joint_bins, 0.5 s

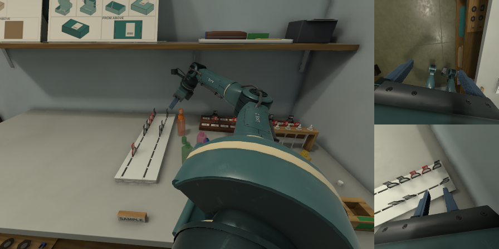R joints 93 92 -82 57 -77 68 -45, 418 -733 110, 60 -4 -80, 9 -99 11, 32. L joints 129 25 -113 69 124 -98 39, 520 169 247, 0 0 -100, 0 -100 0, 110. Torso joints 252. Base. Head -67 29. Camera 65 -83 406, 34 -80 -49, -92 -39 0

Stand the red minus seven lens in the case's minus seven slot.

138 90 101 114 148 124 111 75 128 128 128 129 128 128 128 255 129 128 128 128 128 128
